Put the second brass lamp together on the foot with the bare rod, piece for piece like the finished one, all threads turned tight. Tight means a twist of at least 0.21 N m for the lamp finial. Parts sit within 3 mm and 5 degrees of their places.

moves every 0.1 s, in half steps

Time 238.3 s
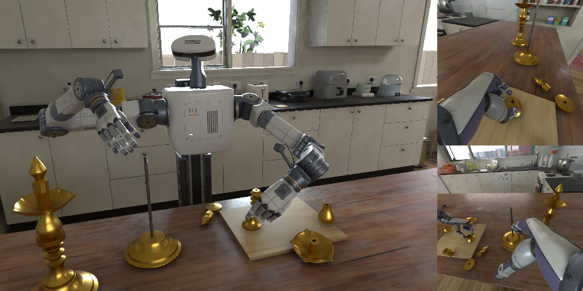C517 R441559466563577509514500401096t515488623i521606624m504606625r487607622l472604602e347559532 L526613454448578535556500583020t515477624i515428625m506457571r490459563l478460557e587590534

Lt500506500m500500502l500500502
Lt500501500m500500502
Lm500499503
L500506500l501500501
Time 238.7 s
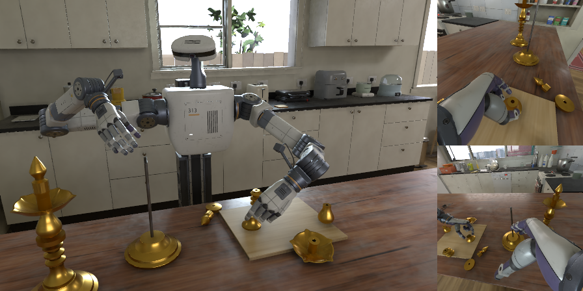C517 R441559466563577509514500401096t515488623i521606624m504606625r487607622l472604602e347559532 L526613454448578535556500583024t515480624i515426625m506456574r490460566l478460558e587590534

L500514500500500502500t500496500i500502500m500500501l501501501
L502516500t500495500i500504500
hold
Lt500496500i500504500
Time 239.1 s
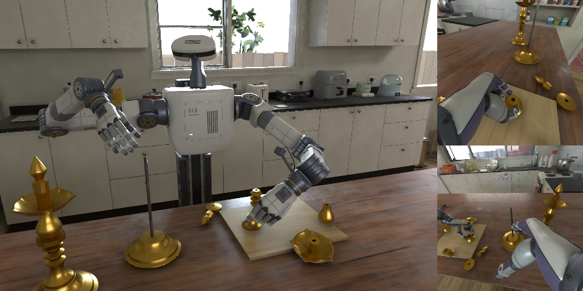C517 R441559466563577509514500401096t515488623i521606624m504606625r487607622l472604602e347559532 L527616454448578535556500583018t515476624i515430625m506457574r490460566l479461559e587591534

Lt500496500i500504500
hold
Lt500501500i500504500
Lt500498500i500502500
Lt501487497i502511497m500500498r500500498l500500499
Lt501483496i502514496m500500497r500500497l501500497
Lt501485496i502512497m500500497
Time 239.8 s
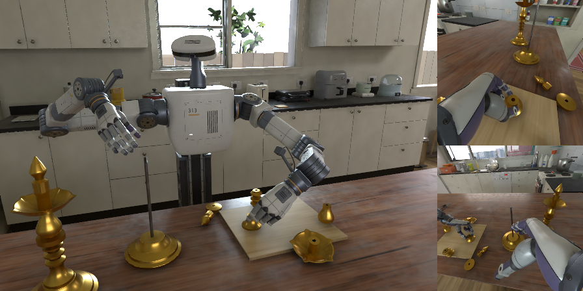C517 R441559466563577509514500401096t515488623i521606624m504606625r487607622l472604602e347559532 L527615454448578535556500583013t515473624i516434625m506457572r490460564l479461558e587591534

Lt501485496i501513497m500500497r500500497l501499497
Lt501484496i501514496m500500497r500500497
Li501515495m500500497l500500498
Lt501483495i502515495m500500497r500499497l500500498
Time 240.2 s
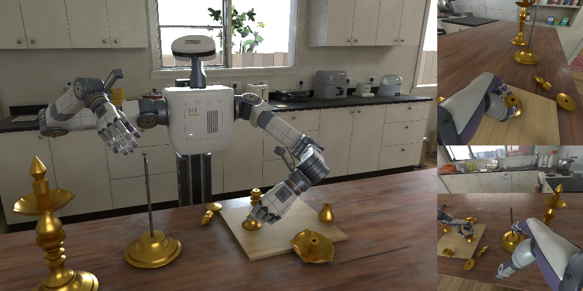C517 R441559466563577509514500401096t515488623i521606624m504606625r487607622l472604602e347559532 L527615454448578535556500583012t515472624i515434625m507456568r490460561l479460554e587591534

Lt502483495i503516495m500500497l500500498
Lt502482494m500500497r500499497l500499498
Lt502481494i503517495m500500497r500499497l500499498
hold
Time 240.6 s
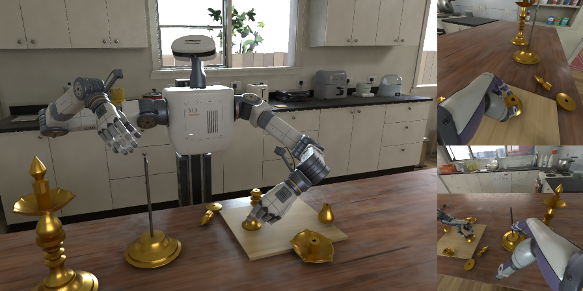C517 R441559466563577509514500401096t515488623i521606624m504606625r487607622l472604602e347559532 L527615454448578535556500583012t515472624i516434625m507456564r490459557l478459552e587591534

Lt502481494i503518494m500499498r500499498l500499499
Lt502480494i502519494r500499499
Lm500499499
Lt502479493i502520493r500499500
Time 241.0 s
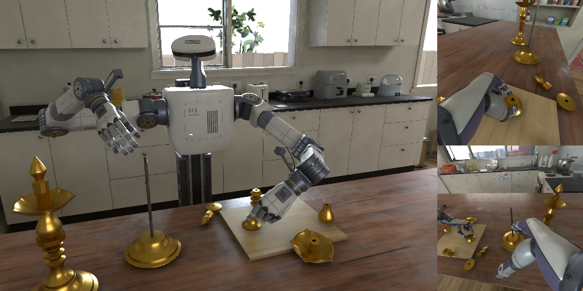C517 R441559466563577509514500401096t515488623i521606624m504606625r487607622l472604602e347559532 L527615454448578535556500583012t515472624i515434625m507455563r490458556l478459551e587591534

Lt503477492i504522492
L500500500t503474491i504525491
L500496500t503473490i504525490
L500492500i504526490
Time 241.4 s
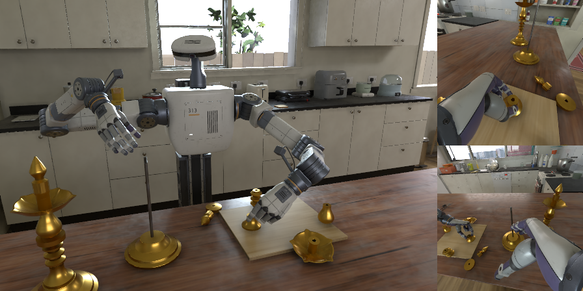C517 R441559466563577509514500401096t515488623i521606624m504606625r487607622l472604602e347559532 L527615454448578535556500583012t515471624i515434625m507455563r490457556l478459551e587591534

L500488500t504472490
L500484500t504471488i505528488
L500482500
L500482500
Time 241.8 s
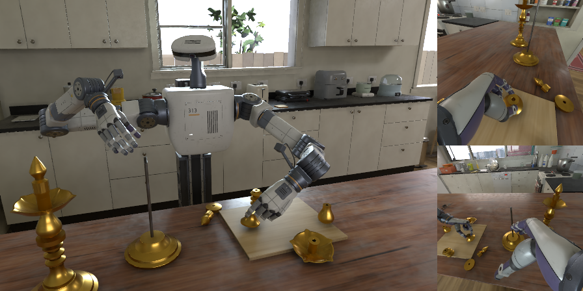C517 R441559466563577509514500401096t515488623i521606624m504606625r487607622l472604602e347559532 L527612454448578535556500583011t513470624i521434625m507455563r490457556l478459551e587590534

Lt505472489i500529488
hold
Lt509472489i500529487
hold
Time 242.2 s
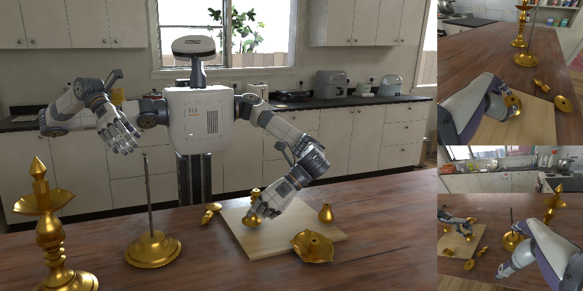C517 R441559466563577509514500401096t515488623i521606624m504606625r487607622l472604602e347559532 L527612454448578535556500583011t516471624i516434625m507455563r490457556l478459551e588589534

hold
hold
hold
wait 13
Lt506471489i502529488
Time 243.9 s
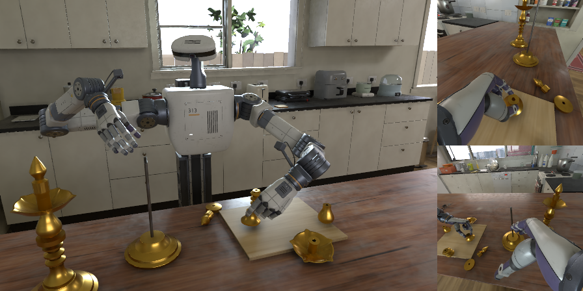C517 R441559466563577509514500401096t515488623i521606624m504606625r487607622l472604602e347559532 L527612454448578535556500583011t516471624i518434625m507455563r490457556l478459551e587589534

hold
L500498500
L500492500t502471489i505527489
L500484500500498500500
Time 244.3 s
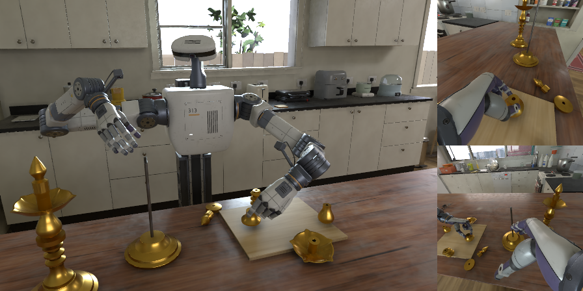C517 R441559466563577509514500401096t515488623i521606624m504606625r487607622l472604602e347559532 L527611454448578535556500583011t521471624i515434625m507455563r490457556l478459551e588589534

L500464500500494500500
L500442500500490500500t499472489i505528489
L485416495500486500500e513462494
L465404488500480500500e507452485
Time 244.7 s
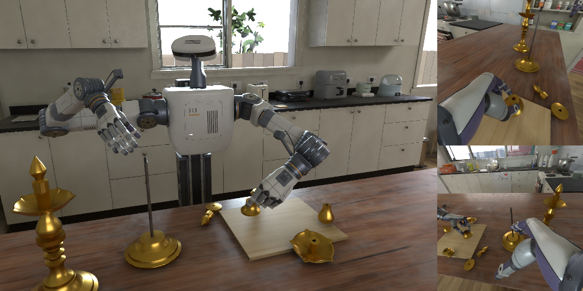C517 R441559466563577509514500401096t515488623i521606624m504606625r487607622l472604602e347559532 L526601453446578532551500586011t519471624i517434625m507455563r490457556l478459551e590585534

L444398481500478500500
L431406477502478500500t501472489i503529488
L424410473502480500500
L422410471500480500500
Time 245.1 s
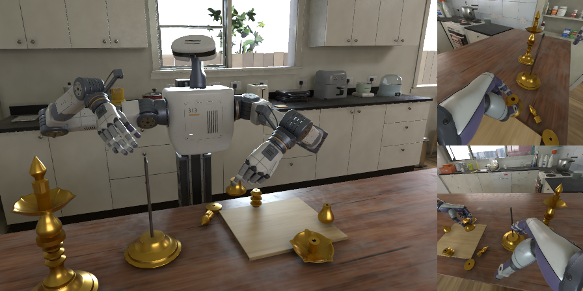C517 R441559466563577509514500401096t515488623i521606624m504606625r487607622l472604602e347559532 L513582448442578524537499593011t518470624i515434625m507455563r490457556l478459551e586575527

L422410473500480500500
L422408473500478500500
L422408473500478500500
L422410473500478500500e445424463
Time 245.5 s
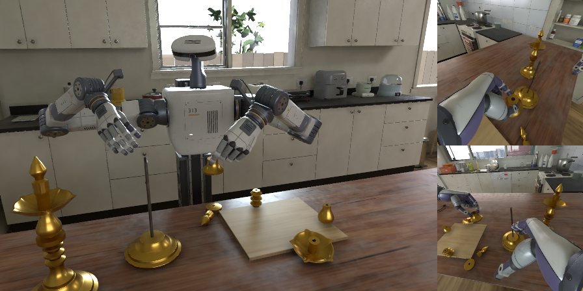C517 R441559466563577509514500401096t515488623i521606624m504606625r487607622l472604602e347559532 L497564442439578516524499597011t518470624i515434625m507455563r490457556l478459551e577563519

L422410473500478500500
L422410471500478498500
L416420470500478500500
L407436467500478500500t500472489
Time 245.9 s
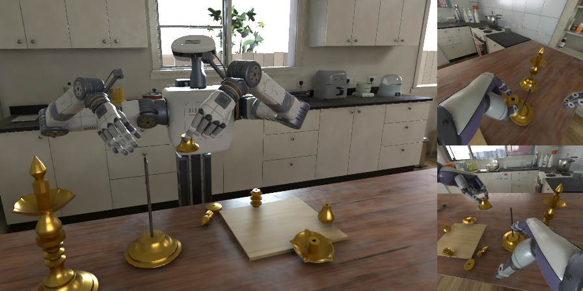C517 R441559466563577509514500401096t515488623i521606624m504606625r487607622l472604602e347559532 L481547436438578507509498600011t518470624i515434625m507455563r490457556l478459551e563548513

L403470466500478500500e412436487
L405502466500478500500e422438495
L422520471500482500500e435450499
L444520479500486500500e449466501
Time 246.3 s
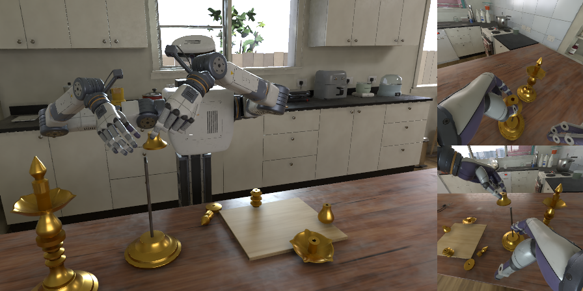C517 R441559466563577509514500401096t515488623i521606624m504606625r487607622l472604602e347559532 L464545430438578500496498600011t515470624i515434625m507455563r490457556l478459551e546537511

L469514487e470480501
hold
hold
hold
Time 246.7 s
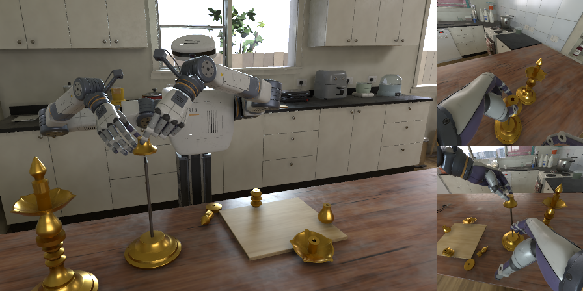C517 R441559466563577509514500401096t515488623i521606624m504606625r487607622l472604602e347559532 L459547427438578497492498600011t515470624i515434625m507455563r490457556l478459551e543534511

hold
L500504502498500500500
L498508502496500503500e513498502
L500510502496500503500e515496504
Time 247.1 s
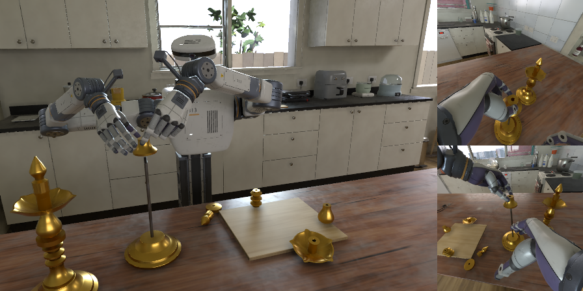C517 R441559466563577509514500401096t515488623i521606624m504606625r487607622l472604602e347559532 L459548428437578496492498600011t515470624i515434625m507455563r490457556l478459551e544534511

L500508502496500503500e515496505
L501508504e511492504
L500508502e507490505
L500506500e503490504
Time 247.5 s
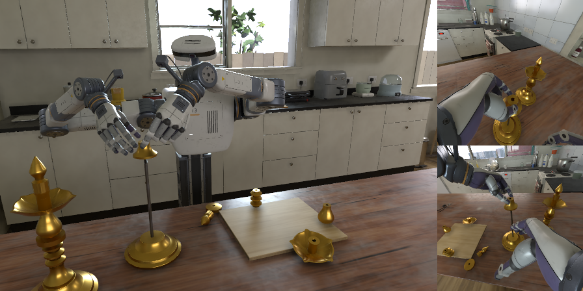C517 R441559466563577509514500401096t515488623i521606624m504606625r487607622l472604602e347559532 L459550428436577495492500600011t515470624i515434625m507455563r490457556l478459551e546533512

L500508500e503492504
L500508500
L502506500
L500504502
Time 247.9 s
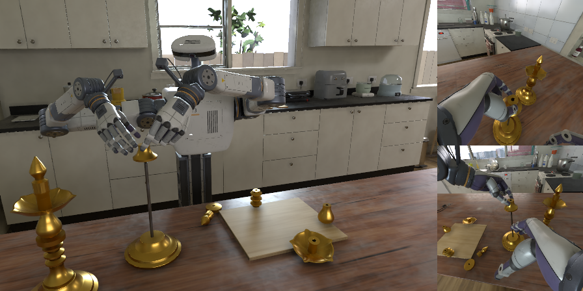C517 R441559466563577509514500401096t515488623i521606624m504606625r487607622l472604602e347559532 L459552428436577495492500600011t515470624i515434625m507455563r490457556l478459551e546532512

hold
hold
hold
L502518500
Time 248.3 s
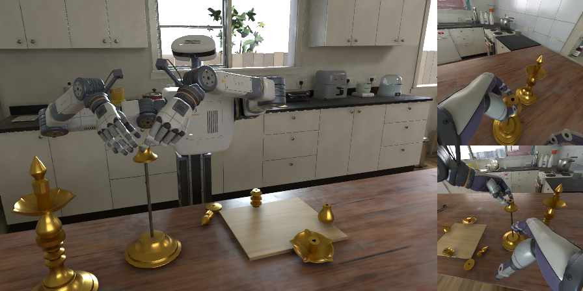C517 R441559466563577509514500401096t515488623i521606624m504606625r487607622l472604602e347559532 L459552428436577495492500600011t514470624i515434625m507455563r490457556l478459551e546532512

L502540500
L502564500
L500576500
L500594500e515536495
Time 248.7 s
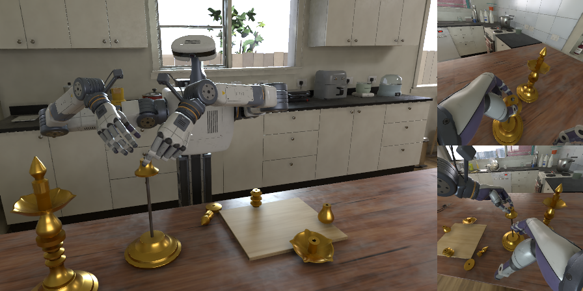C517 R441559466563577509514500401096t515488623i521606624m504606625r487607622l472604602e347559532 L459563428436577495492500600011t514470624i515434625m507455563r490457556l478459551e549538511

L500606502e513542494
L500612502t504472489e513568492
L500614502
L500610500e505584493
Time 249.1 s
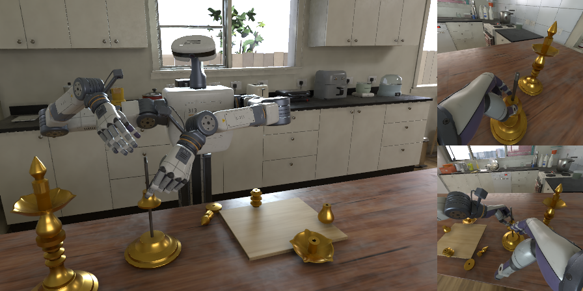C517 R441559466563577509514500401096t515488623i521606624m504606625r487607622l472604602e347559532 L459585428436577495492500600011t515470624i515434625m507455563r490457556l478459551e551549509

L500604502e502582498
L500584502e500562500
L500564502
L500542500
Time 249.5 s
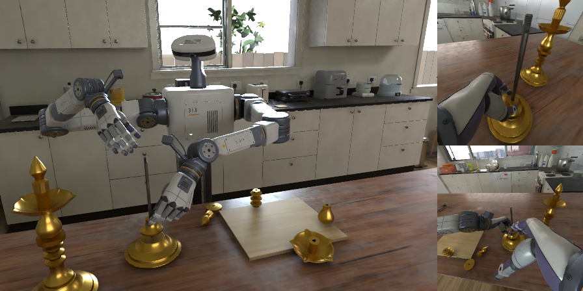C517 R441560466563577509514500401096t515488623i521606624m504606625r487607622l472604602e347559532 L459603428436577495492500600011t515470624i515434625m507455563r490457556l478459551e551562509

L500528502t503479493i503523492
L500512502t501493498i501508498
Lt500501500i500499500
Lt500503500i501497500
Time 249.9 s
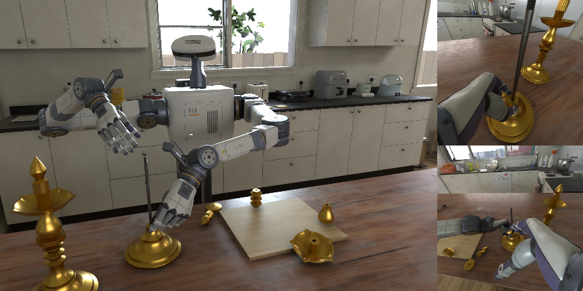C517 R441559466563577509514500401096t515488623i521606624m504606625r487607622l472604602e347559532 L459606428436577495492500600013t515472624i515432625m507455563r490457556l478459551e551564509

Lt500505500i501496500
L500500500t500513500i500489500m500501505r500501502l500501501
Lt500510500m500501506r500502506l501502505
Li499496500m500500506r500501504l500501504
